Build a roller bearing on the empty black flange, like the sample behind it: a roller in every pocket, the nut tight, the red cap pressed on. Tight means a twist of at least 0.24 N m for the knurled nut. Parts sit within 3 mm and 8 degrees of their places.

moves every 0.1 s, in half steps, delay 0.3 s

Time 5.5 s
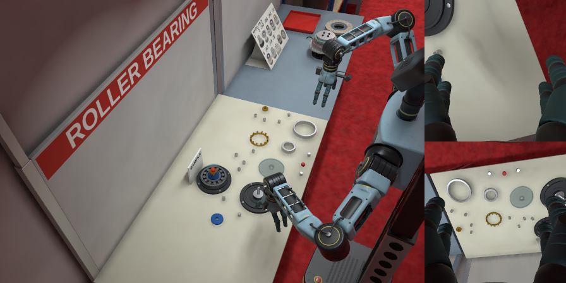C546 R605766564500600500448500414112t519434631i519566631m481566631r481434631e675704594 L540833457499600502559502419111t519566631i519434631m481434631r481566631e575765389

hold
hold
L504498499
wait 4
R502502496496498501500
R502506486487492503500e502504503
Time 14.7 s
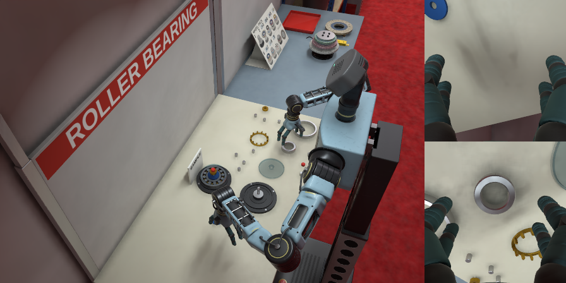C546 R580853586501600500413500451098t519443631i519557632m481557632r481443632e653780594 L493833443500600500569500427111t519566631i519434631m481434631r481566631e537765381

Rt500494499
hold
Rt500497499
hold
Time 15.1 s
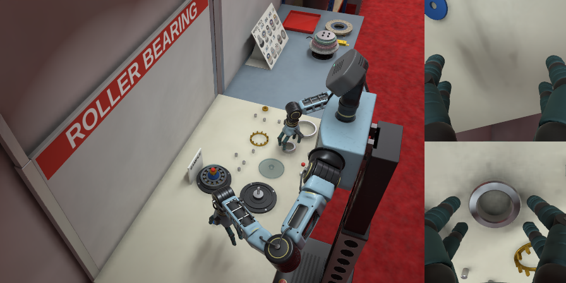C546 R580865586500600500413500451076t519452633i519544633m481544633r481456633e652785592 L493833443500600500569500427111t519566631i519434631m481434631r481566631e537765381

hold
R503514501t500504500i500497500m500497500r500503500
R503528501t500505500
R503534501
R502526499t500505500i500497500m500497500r500503500
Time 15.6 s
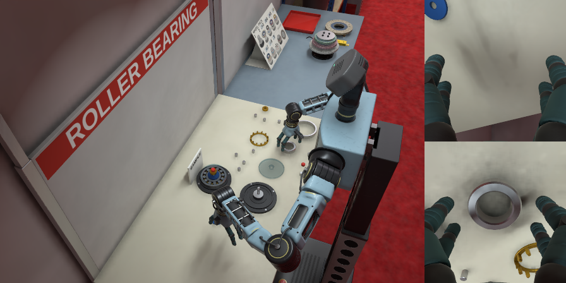C546 R580865586500600500413500451094t519445631i519554632m481554632r481446632e652785591 L493833443500600500569500427111t519566631i519434631m481434631r481566631e537765381

R502516499t500505500i500497500m500497500r500503500
R502508499t500505500i500496500m500497500r500503500
R502504499t500505500m500497500r500503500
Rt500505500i500496500m500496500r500504500
